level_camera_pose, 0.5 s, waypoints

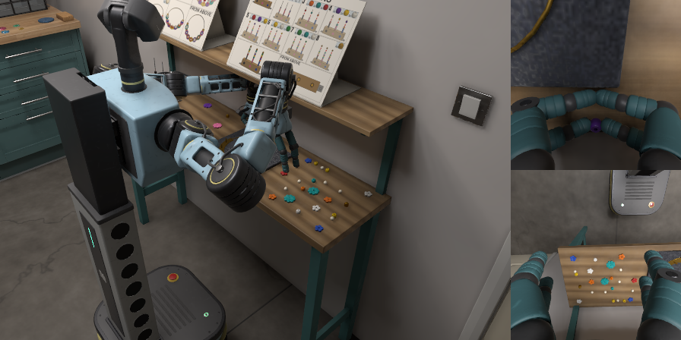R 52 635 957, -1 100 0, -65 0 76, 112, tips 19 -66 131, 19 66 131, -19 66 131, -19 -66 131. L 2 911 1549, 1 100 1, -67 0 74, 0, tips 19 6 108, 19 -6 108, -19 -13 109, -19 13 108. Base. Camera 1706, 0 58 81, 100 -1 0
R513659489499600500435500576112t500500500i500500500m500500500r500500500 L501728637501600501433500574000t500500500i500500500m500500500r500500500 B500500500

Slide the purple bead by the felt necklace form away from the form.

R513659489500600500435500576112 L498728639501600501433500574000t500498499i500503498m500505497r500495497
